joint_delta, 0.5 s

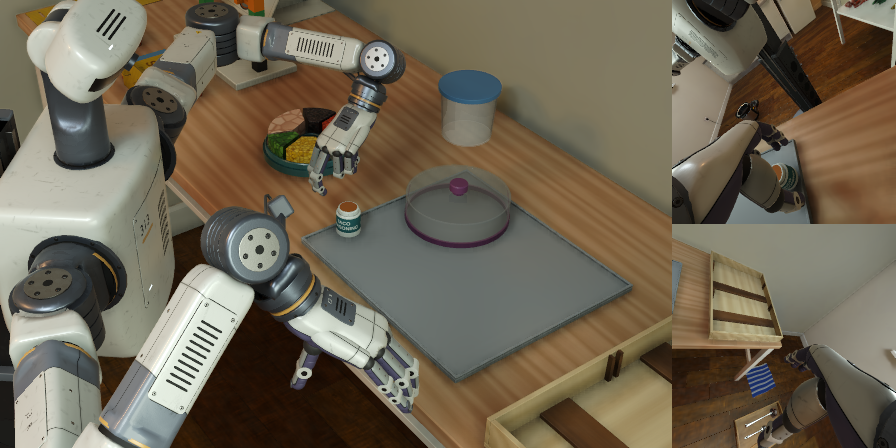R joints 94 73 -49 120 -93 103 -137, 438 -332 334, 0 0 -100, 100 0 0, 96, tips 15 -12 123, 21 106 124, 4 106 125, -13 107 122, -28 104 102. L joints 61 87 -62 104 123 -102 -107, 345 418 99, 0 0 -100, 61 79 0, 70, tips 15 -4 125, 24 -89 126, 6 -89 125, -10 -40 66, -21 -39 59. Torso joints 671. Base. Camera 507 -1153 1156, -8 80 -59, 100 10 -1

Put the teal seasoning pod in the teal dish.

R497503500503500496501500 L547444464505497533579501t500501500i500500500m500500500r500500500l500500499 T502 B500500500
